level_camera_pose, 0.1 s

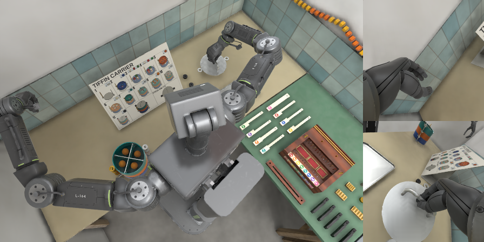R 176 1121 804, 0 100 1, -86 0 -51, 0, tips 14 36 104, 21 43 106, 4 38 104, -10 38 102, -21 44 90. L -590 895 424, 0 100 0, 34 0 -94, 24, tips 13 -21 104, 17 -57 105, 4 -58 105, -10 -58 102, -23 -60 92. Base. Camera 2026, 0 93 37, 100 0 0
R544780451500600501414500449000t500500500i500500500m500500500r500500500l500500500 L353724356500600500534500406024t500500500i500500500m500500500r500500500l500500500 B500500500

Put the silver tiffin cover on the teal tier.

R544774451500600500414500449001t500515494i497491496m500498499r499500501l501498499 L357724361500600500534500406024l500501500
